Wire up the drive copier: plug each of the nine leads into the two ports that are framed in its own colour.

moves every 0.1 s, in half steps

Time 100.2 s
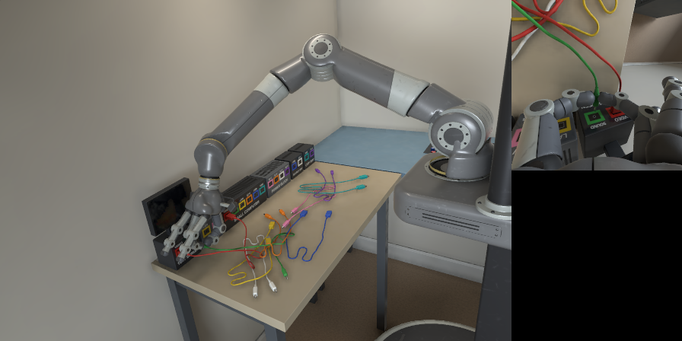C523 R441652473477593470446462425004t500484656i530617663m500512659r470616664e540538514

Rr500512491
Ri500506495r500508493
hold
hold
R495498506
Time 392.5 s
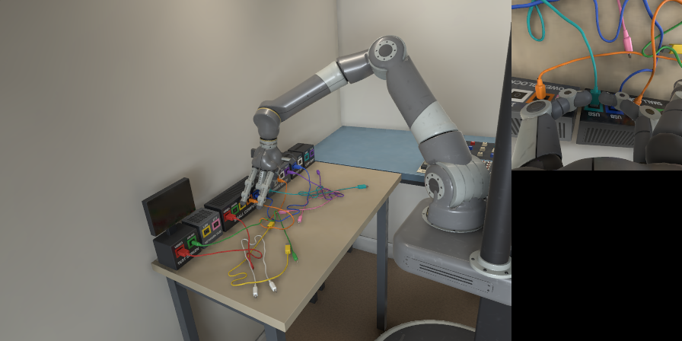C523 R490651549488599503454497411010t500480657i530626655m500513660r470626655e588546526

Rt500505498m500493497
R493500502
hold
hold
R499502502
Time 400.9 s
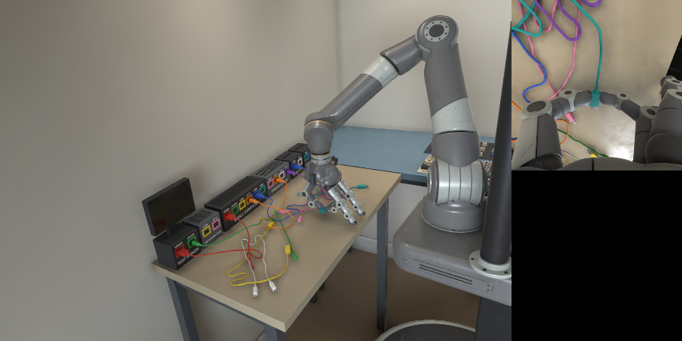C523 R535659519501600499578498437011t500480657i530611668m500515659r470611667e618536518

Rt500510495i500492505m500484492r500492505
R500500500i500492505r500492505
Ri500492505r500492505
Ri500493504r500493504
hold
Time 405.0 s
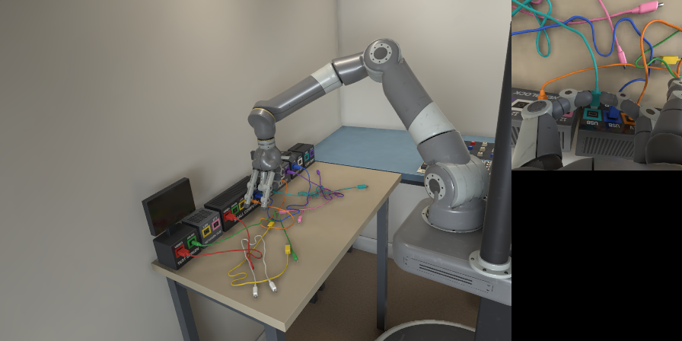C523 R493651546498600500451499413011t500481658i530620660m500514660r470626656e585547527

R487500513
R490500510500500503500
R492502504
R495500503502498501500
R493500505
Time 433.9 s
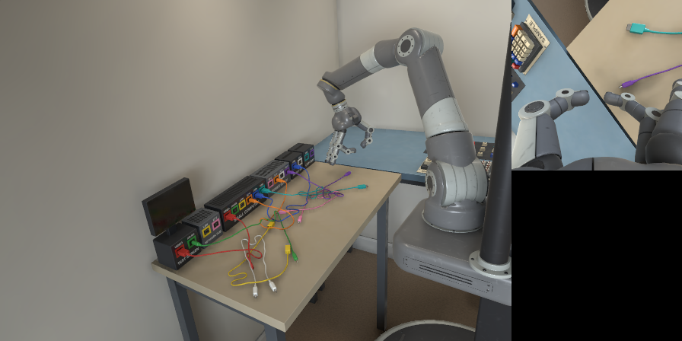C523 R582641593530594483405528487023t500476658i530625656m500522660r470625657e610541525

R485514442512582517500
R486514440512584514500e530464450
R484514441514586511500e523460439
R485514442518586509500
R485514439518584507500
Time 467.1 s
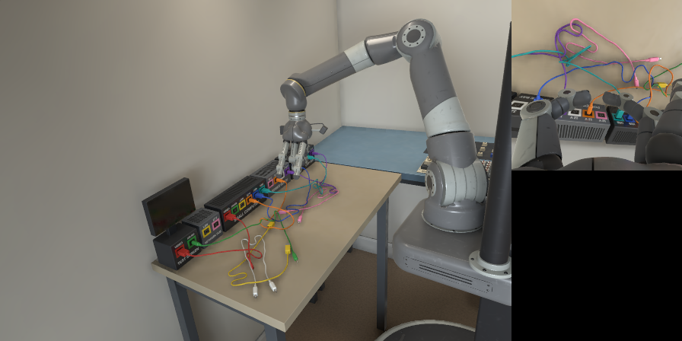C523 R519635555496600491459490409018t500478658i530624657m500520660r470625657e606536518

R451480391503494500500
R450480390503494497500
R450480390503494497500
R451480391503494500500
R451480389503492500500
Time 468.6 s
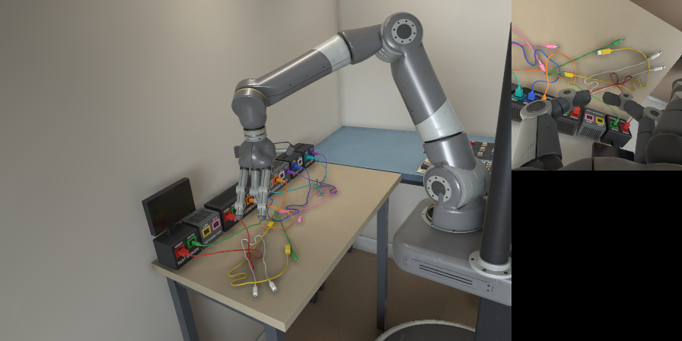C523 R488623485500600500471500404018t500478658i530625657m500520660r470625657e583529497

hold
hold
R502508491500486500500t500499500m500501500
R506518479499472502500
R512530466499456502500
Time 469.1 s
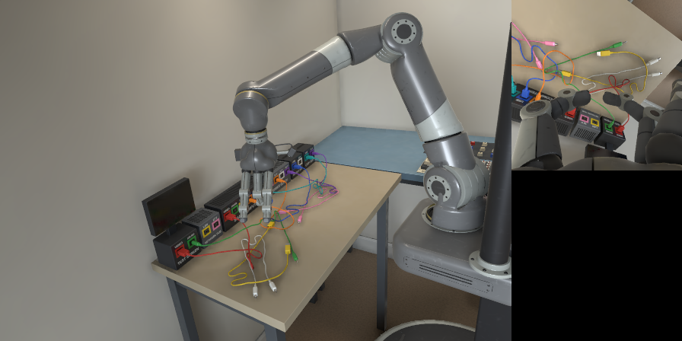C523 R489625483500600500482500402019t500478658i530625657m500520660r470625657e584530498

R517538457500440500500
R518548445498426499500
R519556438497416500500e479520532
R523558436497412500500e472526534
R523556436498414499500e468528530
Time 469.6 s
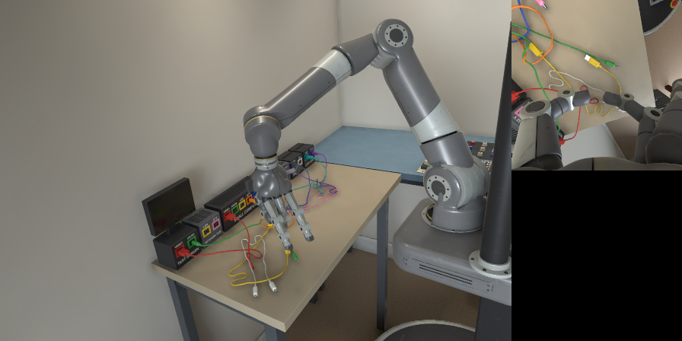C523 R495638467501600499552498415020t500478658i530625657m500521660r470625657e579534504

R520550444498426499500
R515544453498438499500
R511540468497454500500
R506540479499472502500
R505544491500486500500
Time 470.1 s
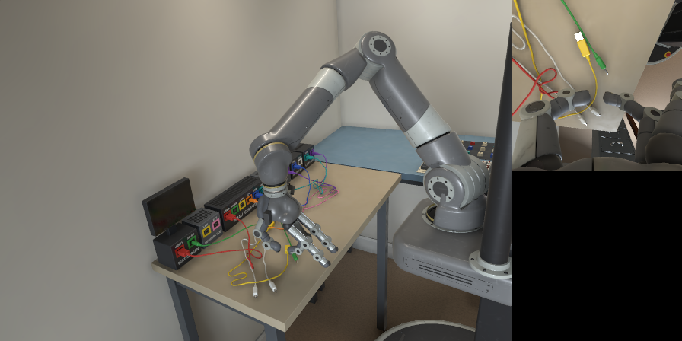C523 R498651456502600499589498454020t500478658i530625657m500521660r470625657e570540508

R503546497
R500538500
R500528500
R500524500
R500522500
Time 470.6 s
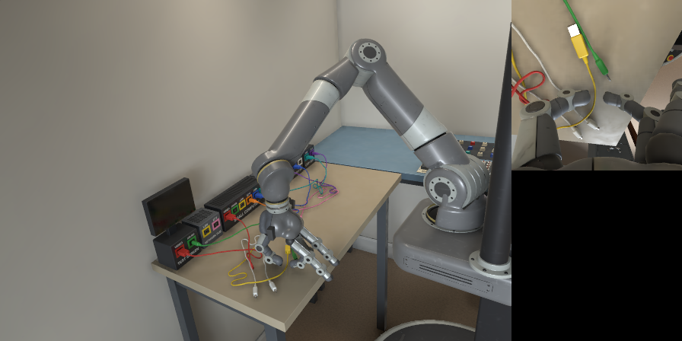C523 R499661455502600499590497456020t500478658i530625657m500521660r470625657e565544509

R500512500
R500502500
R495500509
R487500516
R485500519
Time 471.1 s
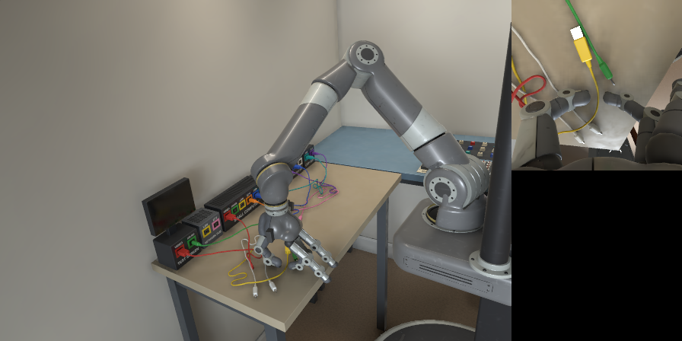C523 R497663457502600499590497456020t500478658i530625657m500521660r470625657e564545510

R483500517
R483500517
R485500519
R485498519
R486498517
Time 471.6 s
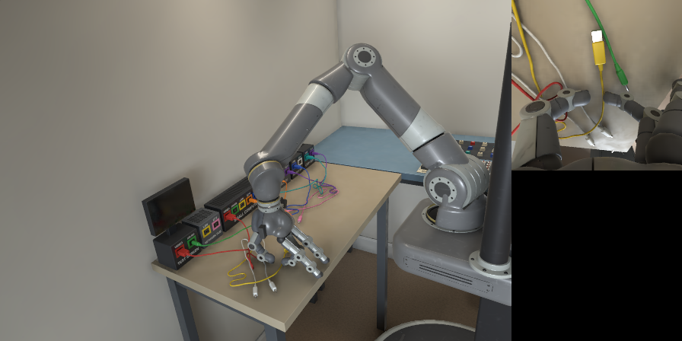C523 R493663462502600499590497456020t500478658i530625657m500521660r470625657e563547512

R494492508
R501482498
R504472495
R504468498500498500500
R510476500500492500500e516492505
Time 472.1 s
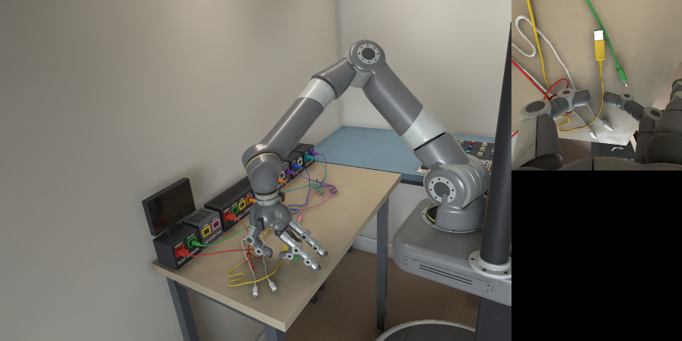C523 R492657463502600499590498456020t500478658i530625657m500521660r470625657e566544511

R517484504500484500500
R527492509500474500500
R535496510500466500500
R540498511500462500500
R538498510500464500500
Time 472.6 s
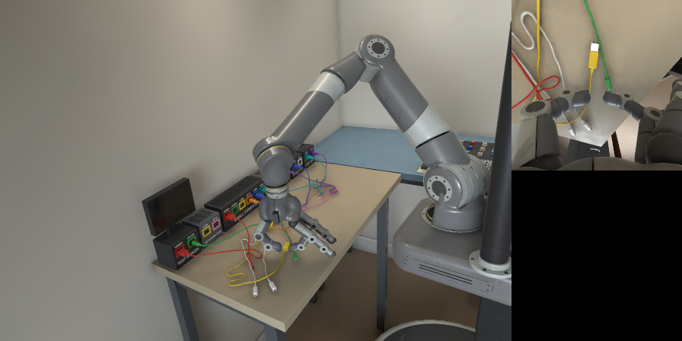C523 R500655465502600499598498481020t500478658i530625657m500521660r470625657e573542514

R531500507500470500500
R521500506500480500500
R510500503500490500500
hold
R500500500
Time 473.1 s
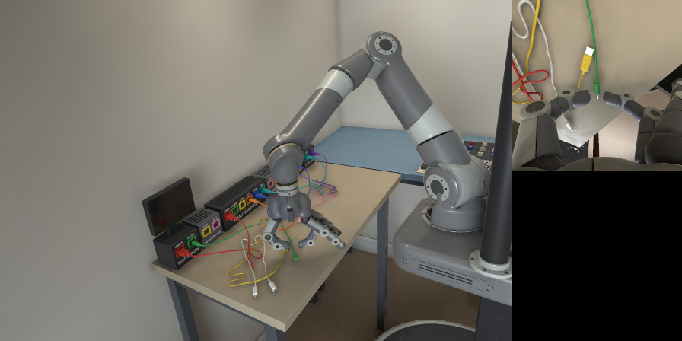C523 R505655466501600500600499498020t500478658i530625657m500521660r470625657e578541516

hold
hold
R501512498500498500500
R501524498
R503530500500498500500
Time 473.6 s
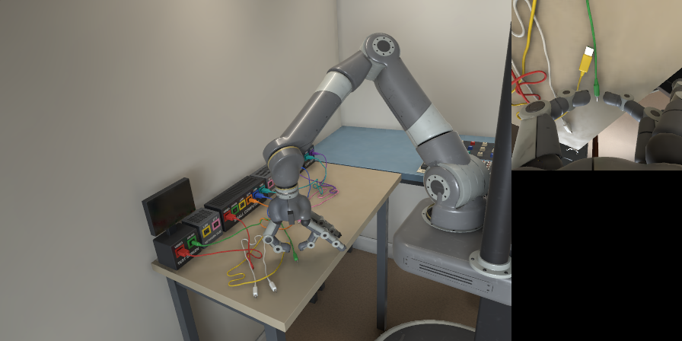C523 R505658466502600500600498499020t500478658i530625657m500521660r470625657e576542516

R501528498500498500500
R501524498500498500500
R500520500
hold
R501502498
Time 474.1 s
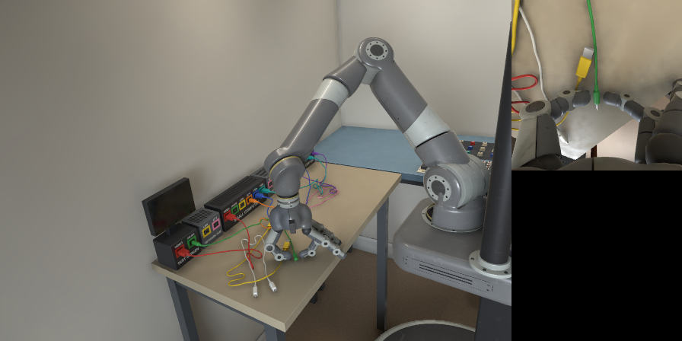C523 R506663466502600500600498501019t500478658i530625657m500521660r470625657e573544517

hold
hold
hold
Rt500505500m500495500
hold
Rm500495500
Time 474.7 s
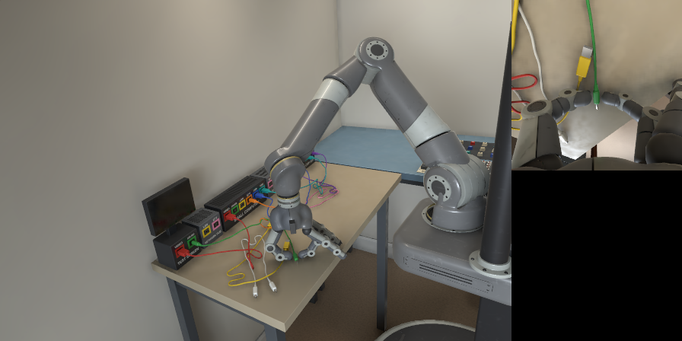C523 R506663466501600500600499501013t500481657i530625657m500517660r470625657e573544517

Rt500503500m500495500
Rt500503500m500495500
R499498502t500499500m500499500
R499486502t500505497i500497503m500489494r500497503
R499470502500502500500t500512493i500493506m500479487r500494505
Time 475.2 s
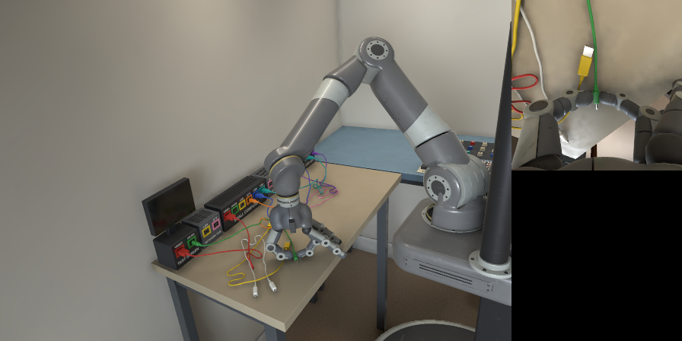C523 R506662466502600500600498500007t500482657i530624657m500513660r470624657e574544517

R497452507500512500500t500517490i500493506m500474482r500493506
R488442518500522500500i500492506r500492506e531482494
R478438531500538500500i500492506m500475483r500492506e528482491
R470438540500554500500i500492506r500492506e525480484
R468434546502562501500i500492505r500492505e525478479
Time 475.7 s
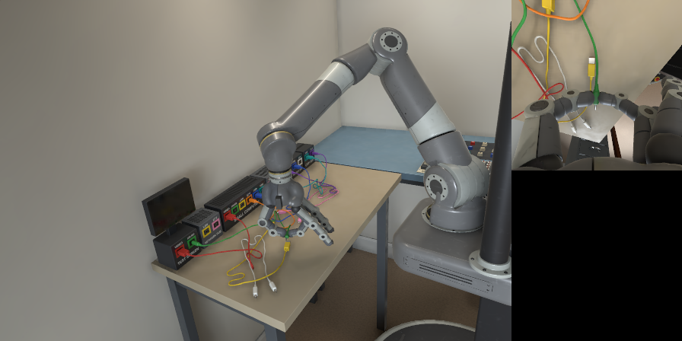C523 R501646472501600499596499471004t500484657i530612667m500512659r470612666e581539514

R465432549502566501500i500492505r500492505
R464444551498568499500i500492505r500492505
R465466549497568495500i500492505r500492505
R470490547493568492500i500493504r500491504
R472510547489570491500
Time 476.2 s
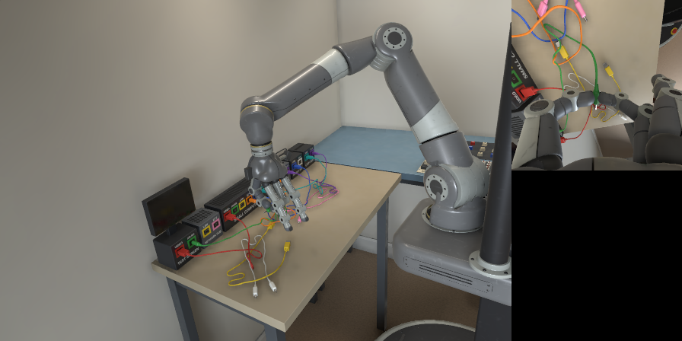C523 R492634486503600495558495418004t500484657i530600674m500512659r470600674e582536511

R469524552485576493500r500495502
R466532555481584495500
R466534558480586499500
R466534558480586502500e510526542
R471530551481580505500
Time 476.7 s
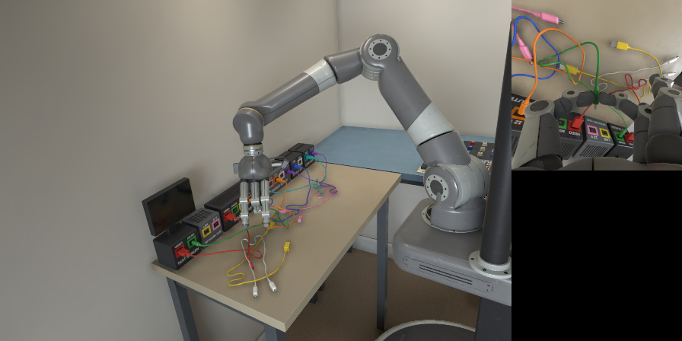C523 R482643501496597477481477405004t500484657i530598675m500512659r470595676e579544520

R472528547484568507500
R468528543489552507500
R462530541492536507500
R466526532496518505500
R475516521500506503500
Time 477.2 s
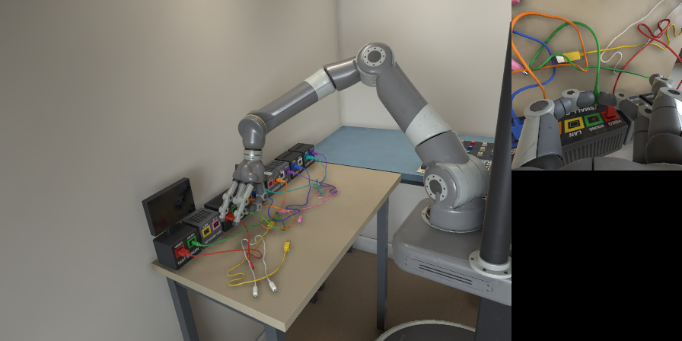C523 R473651512481594472443466425004t500484657i530598675m500512659r470595676e578550526

R485508509
hold
hold
R502498501
hold
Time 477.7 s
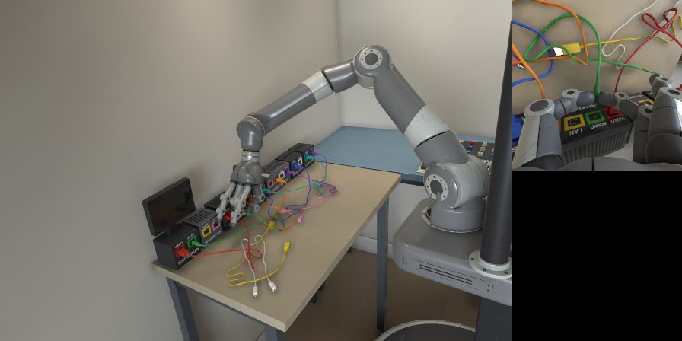C523 R471652513480594473443466425004t500484657i530598675m500512659r470595676e577551527

hold
Ri500509495r500509496
Ri500516490r500516491
Ri500516490r500516491
Ri500515489r500516490
Ri500513489r500515489
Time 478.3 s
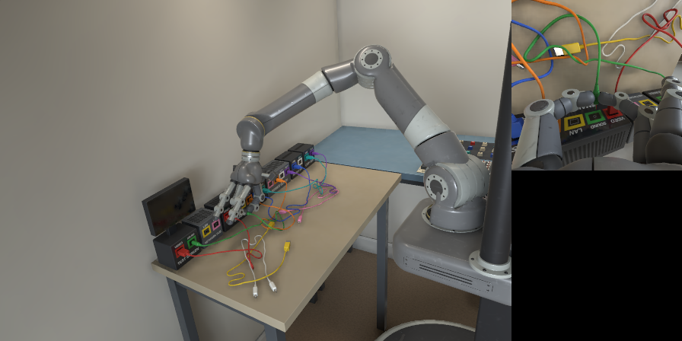C523 R471651513480594473443466425004t500484657i530616664m500512659r470614666e577551527

Ri500511491r500513489
Rr500506495
Rr500506495
hold
hold
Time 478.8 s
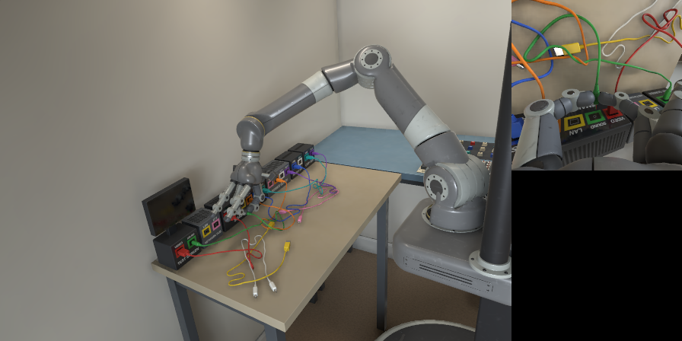C523 R471651513480594473443466425004t500484657i530627655m500512659r470625657e577551527

R492500507500498500500
R484502513
R483502515500498500500
R486500512502498501500
R489500507
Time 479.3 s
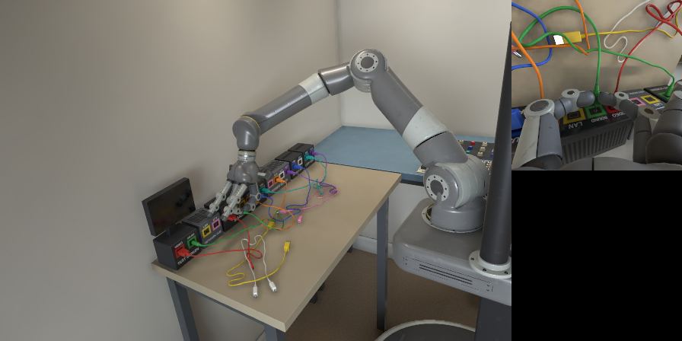C523 R468652516480594472445466424004t500484657i530627655m500512659r470625657e574553528

R492500507
R496500505
hold
hold
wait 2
R496500502
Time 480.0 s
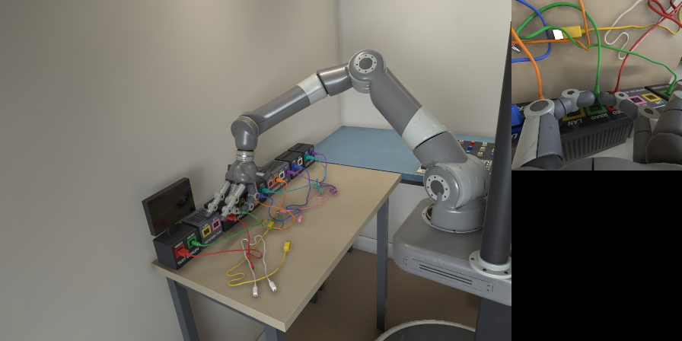C523 R467652517480594473445466424004t500484657i530627655m500512659r470625657e573554528

R493500505
R492500507
R492500507
R492500507
R489500507
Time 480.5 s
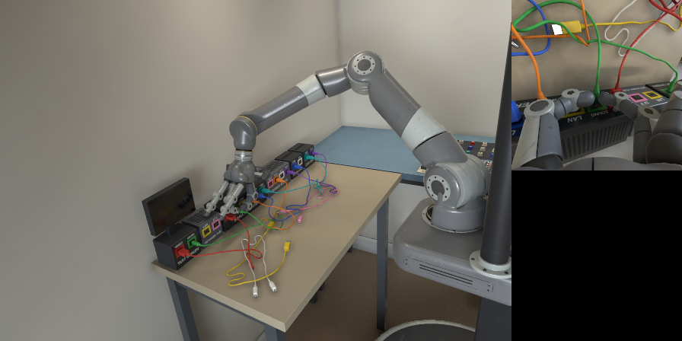C523 R465652518480594473444466424004t500484657i530627655m500512659r470625657e572555528

hold
hold
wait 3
R499500502t500508496m500486493
R500498500t500501500m500499500r500501500
R501498498t500498500m500501500
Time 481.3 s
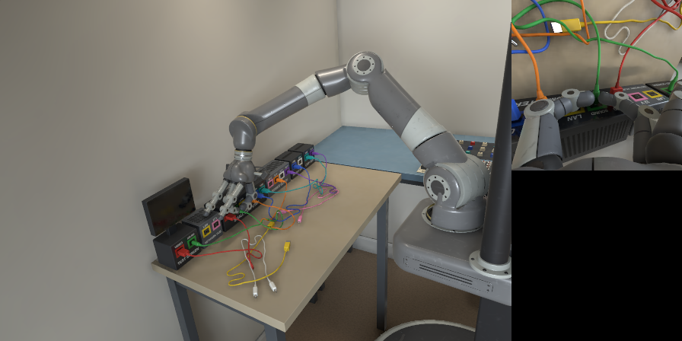C523 R465652518480594473445466424005t500484657i530627655m500513660r470625657e572554528

Rt500497499m500502499
R506502492503496497500t500496499m500503499
R513504487508494493500m500503499
R514506486511494493500t500497500
R513504484511492493500t500499500m500503500
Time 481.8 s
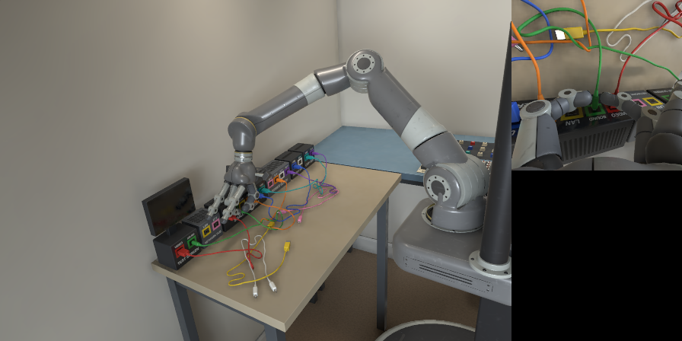C523 R467652516484596477446472420013t500479656i530627655m500516659r470624657e571552525

R513504484509492492500t500500501m500503501
R513504487508494493500i500499501
R509502492t500500501
hold
R500500500501500498500i500499501
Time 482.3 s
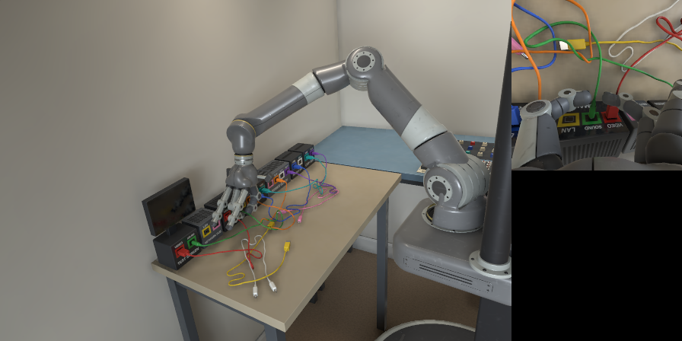C523 R470653513489598482449478417016t500479657i530626656m500519660r470624658e570550522

hold
hold
Rt500504500m500496500
Rt500505500
Rm500495500
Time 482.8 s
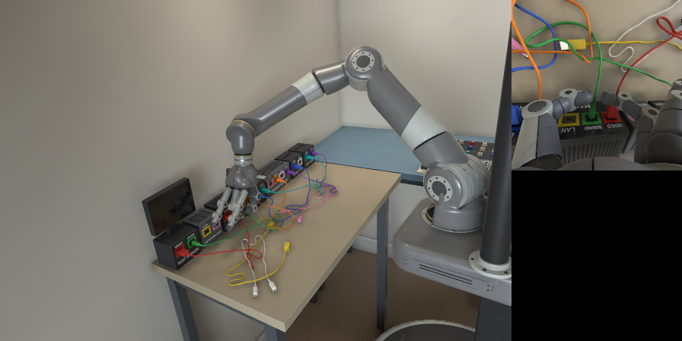C523 R470653513489598482449479417011t500481658i530625657m500516660r470624658e569550522

Rt500504500m500495500
Rt500503500m500495500
Rt500504500m500495500
Rt500504500m500495500
Rt500504500m500495500
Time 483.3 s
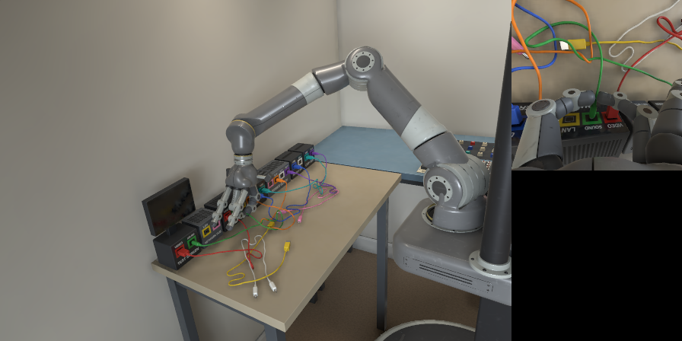C523 R470653513489598482449479417001t500485658i530625657m500510660r470624658e569550522

Rt500505500m500495500
Rt500500499m500494499
Rt500506496i500498502m500490494r500499501
Rt500512492i500495505m500482488r500496504
Rt500517489i500491508m500476482r500492507
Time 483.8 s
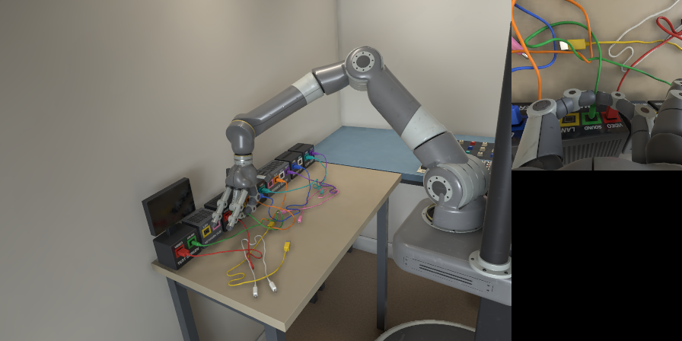C523 R470653513489598482449479417000t500487658i530623659m500506660r470623659e569550522

Ri500491507r500491507
Ri500492506m500478485r500492506
Ri500492506r500492506
Ri500492505r500492505
Ri500492505r500493504
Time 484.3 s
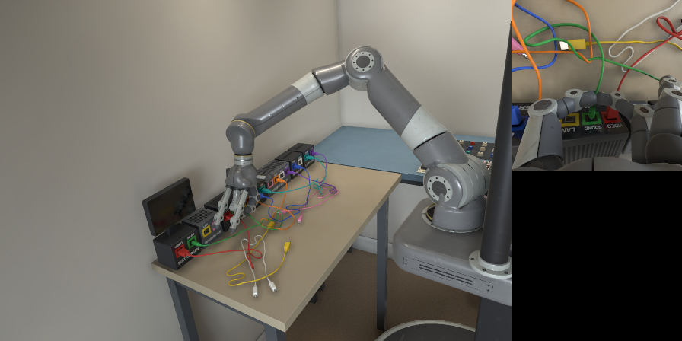C523 R470653513489598482449479417000t500489657i530610669m500506659r470610669e569550522

hold
Ri500494503r500494503
Rr500493504
Ri500495503r500493504
R497500503i500495502r500495502
